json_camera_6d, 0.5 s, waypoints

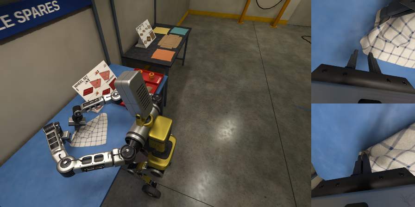R -624 210 1136, -33 76 56, 89 5 46, 3. L -638 279 1033, -2 60 80, 98 -13 12, 30. Base. Camera 1005, 0 -68 -74
{"right": {"position": [-0.624, 0.210, 1.136], "rotation": [-0.319, -0.650, 0.690, 0.888, 0.049, 0.457], "gripper": 0.003}, "left": {"position": [-0.638, 0.279, 1.033], "rotation": [-0.176, -0.790, 0.587, 0.984, -0.129, 0.121], "gripper": 0.030}, "base": [0.000, 0.000, 0.000]}

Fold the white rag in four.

{"right": {"position": [-0.624, 0.210, 1.136], "rotation": [-0.320, -0.650, 0.689, 0.887, 0.049, 0.458], "gripper": 0.002}, "left": {"position": [-0.601, 0.253, 1.020], "rotation": [-0.176, -0.803, 0.570, 0.984, -0.127, 0.124], "gripper": 0.030}, "base": [0.000, 0.000, 0.000]}
